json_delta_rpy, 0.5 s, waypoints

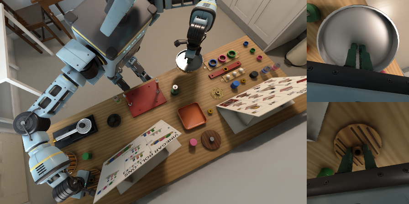R 353 -700 24, 0 0 -100, 47 -88 0, 24. L 422 166 140, 0 0 -100, -24 97 0, 9. Base. Camera 605 -350 851, -27 24 -93, 81 59 -9

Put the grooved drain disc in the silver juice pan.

{"right": {"position": {"x": 0.2, "y": 0.0, "z": 34.5}, "rotation": {"roll": 0.0, "pitch": -0.1, "yaw": 0.0}, "grip": 0.00}, "left": {"position": {"x": -0.1, "y": 0.0, "z": 0.8}, "grip": 0.00}}
